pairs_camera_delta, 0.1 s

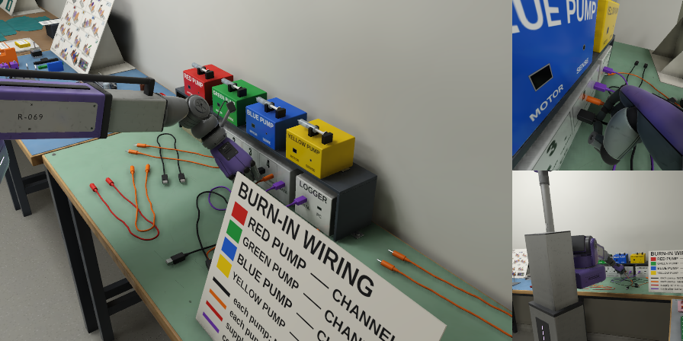R -8 20 1306, 35 59 73, 57 48 -67, 0, tips 18 39 103, 19 54 103, 7 32 71, -8 28 65, -17 31 56. Base. Camera 1530, -1 -86 -51

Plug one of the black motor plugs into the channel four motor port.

position x=+3 y=-1 z=+2 rotation rx=+0.9 ry=+0.6 rz=+0.9 thumb thumb_x=+2 thumb_y=+14 thumb_z=-9 index index_x=+4 index_y=-14 index_z=-11 middle middle_x=+0 middle_y=+1 middle_z=-2 ring ring_x=+0 ring_y=+1 ring_z=-3 little little_x=+0 little_y=+0 little_z=+0 | base forward=+0 left=+0 turn_left=+0.0
